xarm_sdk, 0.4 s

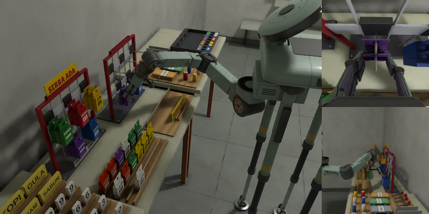R 817 -43 888, 49 -6 -87, -12 -99 0, 51. Base. Camera 368 1159 1729, 18 -79 -59, -97 -23 0
arm.set_servo_cartesian([816.7, -43.4, 888.0, -179.9, -29.7, -6.7])
arm.set_gripper_position(359)
base.move(0.0, 0.0, 0.0)

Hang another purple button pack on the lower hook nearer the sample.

arm.set_servo_cartesian([823.5, -44.6, 885.6, -179.9, -29.9, -6.7])
arm.set_gripper_position(351)
